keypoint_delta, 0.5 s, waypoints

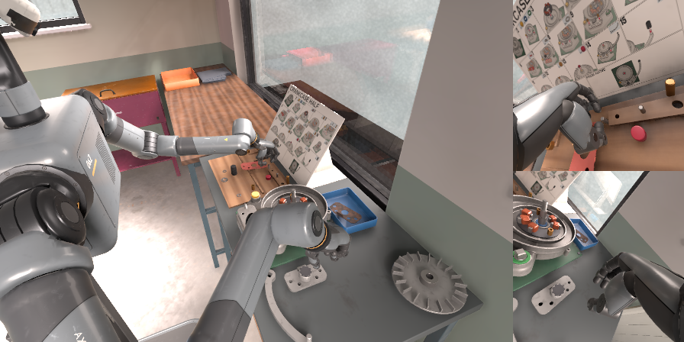R 114 554 414, -2 100 -2, 79 2 61, 30, tips 17 24 123, 26 70 125, 6 70 124, -13 41 66. L -3 663 987, 0 100 -1, -73 -1 -69, 8, tips 17 -29 107, 25 -63 109, 6 -44 75, -13 -40 67. Base. Camera 702, -5 58 82, 100 8 0

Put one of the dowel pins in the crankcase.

R501511476505500490503500506t500500500i500500500m500500500r500500500 L500500500497500498504500504t500500500i501500500m500500500r500501500 B500500500
